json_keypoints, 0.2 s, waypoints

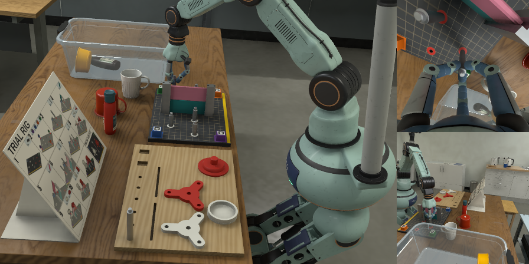R 440 -376 104, 1 -3 -100, 100 0 1, 10, tips 0 -13 146, 10 6 145, -13 7 146. Base. Camera 416 1236 862, -5 -85 -52, -100 0 8
{"arm": {"points": [438.5, -371.8, 223.8, 424.6, -375.8, 103.8, 454.8, -375.7, 104.1], "thumb": [0.0, -13.3, 145.9], "index": [10.0, 5.5, 145.3], "middle": [-13.2, 6.6, 145.5]}, "base": [0.0, 0.0, 0.000]}

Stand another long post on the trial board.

{"arm": {"points": [438.9, -372.6, 218.9, 429.6, -375.7, 98.9, 449.6, -375.6, 99.0], "thumb": [-1.0, -1.3, 138.9], "index": [-3.0, -1.3, 138.1], "middle": [1.4, -2.8, 136.8]}, "base": [-0.2, -0.2, 0.000]}
